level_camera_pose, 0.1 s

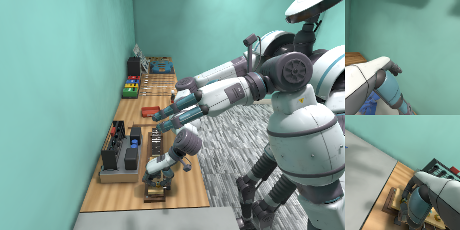R -44 689 599, 0 100 0, -100 0 4, 6, tips 21 39 133, 27 74 135, 9 56 79. L 20 232 438, -70 56 44, 56 5 83, 119, tips 21 14 152, 30 -130 154, 6 -130 154. Base. Camera 738, 1 49 87, 100 -3 0
R489672400500600500400500504006t500500500i500500500m500500500 L505558360430556544556505583119t500500500i500500500m500500500 B500500500

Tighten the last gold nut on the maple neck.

R489672400500600500400500502007i500501500
